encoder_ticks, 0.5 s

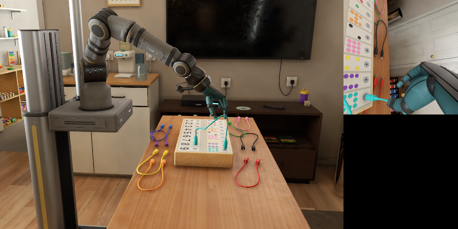R joints 64 42 47 94 -7 19 -73, 570 -204 170, 24 -34 -91, 81 58 0, 15, tips 13 20 105, 13 59 106, 5 36 63. Torso joints 578. Base. Camera 509 -1278 465, -10 96 -26, 100 10 0
2778,2528,2586,3113,1964,2267,1221,15,13,20,105,13,59,106,5,36,63,578,0,0,2048

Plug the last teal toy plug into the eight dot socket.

2690,2670,2540,2805,2008,2574,1306,16,13,19,105,13,60,106,5,36,62,578,0,0,2048
